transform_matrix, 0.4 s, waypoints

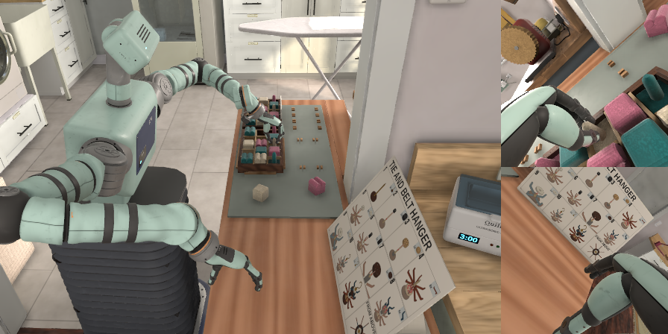R 416 -418 144, 0 0 -100, 100 0 0, 81, tips 13 -10 103, 18 89 104, 3 90 105. L 477 302 64, 7 -5 -100, -99 -14 -7, 8, tips 13 -28 105, 18 -49 105, 3 -48 105. Base. Camera 516 -1000 849, -8 82 -57, 100 8 -3
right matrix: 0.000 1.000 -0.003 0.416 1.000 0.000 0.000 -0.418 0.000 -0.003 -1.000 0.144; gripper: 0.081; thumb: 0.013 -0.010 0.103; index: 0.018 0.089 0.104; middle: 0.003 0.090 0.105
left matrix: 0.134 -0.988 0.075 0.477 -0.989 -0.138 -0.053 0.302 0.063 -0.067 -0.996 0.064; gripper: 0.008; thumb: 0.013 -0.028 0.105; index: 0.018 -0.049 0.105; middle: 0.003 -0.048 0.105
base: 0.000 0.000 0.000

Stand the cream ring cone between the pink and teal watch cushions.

right matrix: 0.000 1.000 -0.002 0.416 1.000 0.000 0.000 -0.418 0.000 -0.002 -1.000 0.144
left matrix: 0.133 -0.988 0.075 0.477 -0.989 -0.138 -0.055 0.302 0.065 -0.066 -0.996 0.064; gripper: 0.014; thumb: 0.012 -0.025 0.105; index: 0.018 -0.053 0.105; middle: 0.003 -0.051 0.105
base: 0.000 -0.001 0.000
